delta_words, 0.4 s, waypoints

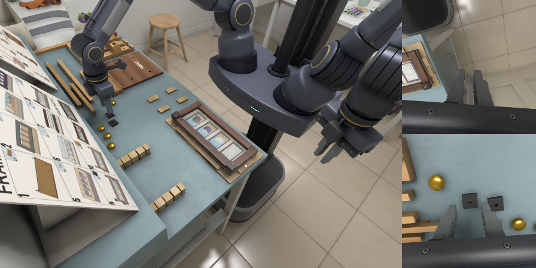R -296 589 601, 0 100 0, 67 0 -74, 35. L 315 419 304, -1 100 -1, 37 0 -93, 13. Base. Camera 634, 5 77 64, 100 -7 0

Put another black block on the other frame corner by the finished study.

R down 30 near 1 tipaway 0 close 3 L near 1 B500500500
